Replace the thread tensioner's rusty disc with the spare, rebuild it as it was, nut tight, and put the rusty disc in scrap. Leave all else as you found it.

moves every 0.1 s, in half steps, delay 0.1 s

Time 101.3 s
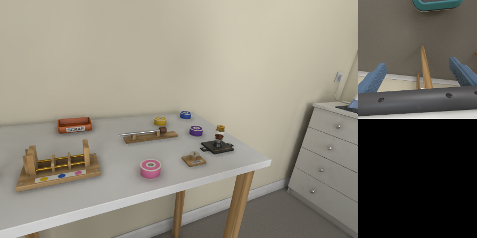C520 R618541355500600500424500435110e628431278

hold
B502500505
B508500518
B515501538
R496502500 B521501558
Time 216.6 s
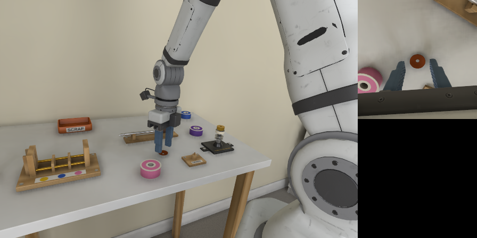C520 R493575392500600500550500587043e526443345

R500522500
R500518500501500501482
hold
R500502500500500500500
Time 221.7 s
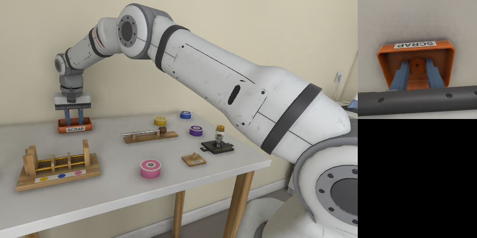C520 R407578425492599513414500449029e482494362

R500500500
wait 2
R501492499
R503476497
R504446493
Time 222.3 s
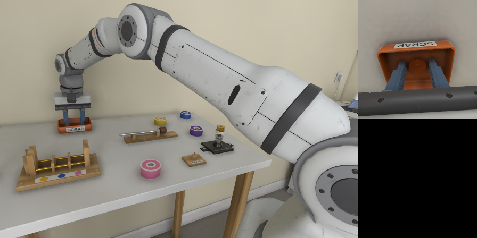C520 R407578425492599513414500449039e482494362

R508414488
R508396485500500500540
R509396487500500500540
R506418490500500500539
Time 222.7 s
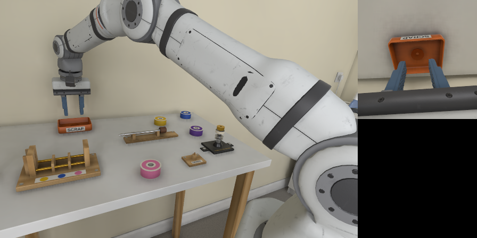C520 R408562423492599514414500449041e485485359

R505444491
R502470494
R501488499
hold
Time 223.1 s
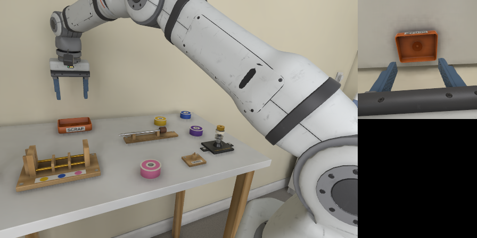C520 R409549421492599514414500449077e487479357

hold
hold
hold
hold
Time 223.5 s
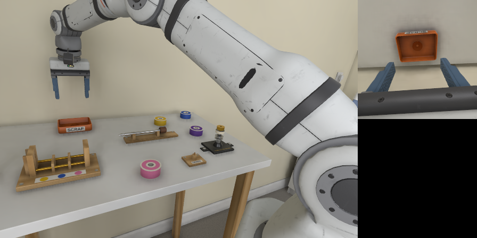C520 R409548421492599514414500449080e487479357

hold
hold
hold
hold
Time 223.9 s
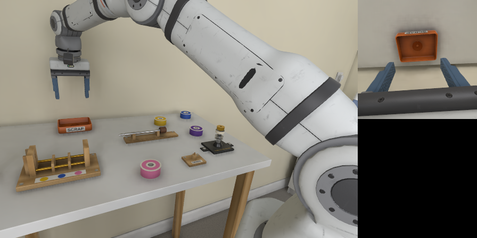C520 R409548421492599514414500449080e487479357

done
